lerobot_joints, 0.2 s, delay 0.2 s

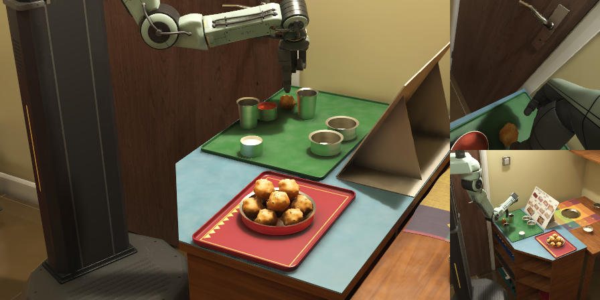R joints -52 21 79 37 -95 -79, 303 481 91, 0 0 -100, -72 70 0, 37, tips 20 17 149, 19 94 150, 8 52 89, -13 49 79. Torso joints 728. Camera 1797 -844 861, -72 53 -44, 60 80 -3
{"j1.pos": -51.7, "j2.pos": 20.9, "j3.pos": 79.4, "j4.pos": 36.7, "j5.pos": -94.8, "j6.pos": -79.1, "grip.pos": 32, "thumb_x.pos": 19.7, "thumb_y.pos": 17.5, "thumb_z.pos": 148.7, "index_x.pos": 19.3, "index_y.pos": 94.2, "index_z.pos": 149.8, "middle_x.pos": 8.1, "middle_y.pos": 52.3, "middle_z.pos": 89.4, "ring_x.pos": -13.1, "ring_y.pos": 48.5, "ring_z.pos": 79.4, "t1.pos": 728.3}

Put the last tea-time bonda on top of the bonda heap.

{"j1.pos": -51.8, "j2.pos": 20.8, "j3.pos": 73.4, "j4.pos": 36.7, "j5.pos": -89.8, "j6.pos": -82.7, "grip.pos": 25, "thumb_x.pos": 19.7, "thumb_y.pos": 22.5, "thumb_z.pos": 148.7, "index_x.pos": 19.3, "index_y.pos": 89.2, "index_z.pos": 149.8, "middle_x.pos": 8.1, "middle_y.pos": 52.3, "middle_z.pos": 89.5, "ring_x.pos": -13.1, "ring_y.pos": 48.5, "ring_z.pos": 79.0, "t1.pos": 728.3}
